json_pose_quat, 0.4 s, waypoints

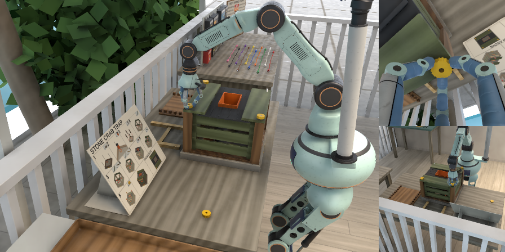R 550 10 276, -1 0 -100, 91 43 -1, 26, tips 0 -21 146, 19 10 146, -18 11 146. Base. Camera 164 1430 951, 23 -85 -47, -96 -27 3
{"arm": {"position": [0.550, 0.010, 0.276], "rotation": [0.001, -0.536, -0.844, 0.004], "gripper": 0.026, "thumb": [0.000, -0.021, 0.146], "index": [0.019, 0.010, 0.146], "middle": [-0.018, 0.011, 0.146]}, "base": [0.000, 0.000, 0.000]}

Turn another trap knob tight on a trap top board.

{"arm": {"position": [0.550, 0.009, 0.277], "rotation": [0.001, -0.866, -0.500, 0.003], "gripper": 0.011, "thumb": [0.000, -0.007, 0.140], "index": [0.003, 0.001, 0.137], "middle": [-0.005, -0.001, 0.138]}}
